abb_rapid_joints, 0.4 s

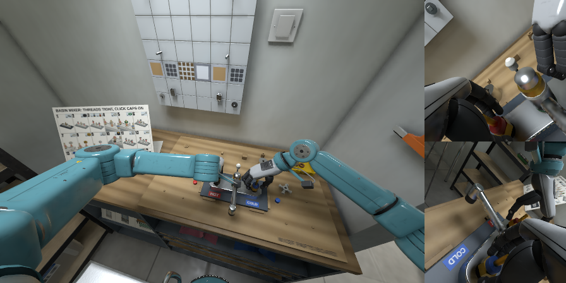R joints 62 30 -63 87 87 -71 -52, 469 -74 80, 1 -1 -100, -13 99 -1, 33, tips 15 23 124, 24 71 125, 6 71 125. L joints 67 29 -85 114 26 -89 87, 469 79 81, 0 -1 -100, -100 -7 0, 33, tips 15 -23 124, 24 -71 125, 6 -70 125. Torso joints 315. Base. Camera 146 20 577, 72 18 -67, 24 -97 0
T_ROB_R: MoveAbsJ [61.6,29.8,-63.4,87.4,87.4,-70.7,-52.1], vmax, fine, tool0;
T_ROB_R: g_MoveTo 33.1;
T_ROB_R: Set_thumb [15.1,22.9,124.5];
T_ROB_R: Set_index [23.7,71.2,125.5];
T_ROB_R: Set_middle [6.3,70.7,125.2];
T_ROB_L: MoveAbsJ [67.5,29.3,-84.6,114.1,26.2,-89.0,87.1], vmax, fine, tool0;
T_ROB_L: g_MoveTo 33.1;
T_ROB_L: Set_thumb [15.2,-22.6,124.2];
T_ROB_L: Set_index [23.5,-71.1,125.5];
T_ROB_L: Set_middle [6.4,-70.4,125.4];
Set_torso [315.2];
Set_base [0.0,0.0,0.0];

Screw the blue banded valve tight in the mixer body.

T_ROB_R: MoveAbsJ [65.6,23.2,-64.6,75.0,95.2,-82.4,-74.8], vmax, fine, tool0;
T_ROB_R: g_MoveTo 33.0;
T_ROB_R: Set_thumb [15.0,23.0,124.5];
T_ROB_R: Set_index [23.7,71.3,125.5];
T_ROB_R: Set_middle [6.3,70.2,125.2];
T_ROB_L: MoveAbsJ [65.2,21.5,-81.8,108.8,24.6,-104.9,101.8], vmax, fine, tool0;
T_ROB_L: g_MoveTo 33.3;
T_ROB_L: Set_thumb [15.1,-22.6,124.2];
T_ROB_L: Set_index [23.5,-71.2,125.5];
T_ROB_L: Set_middle [6.4,-70.6,125.5];
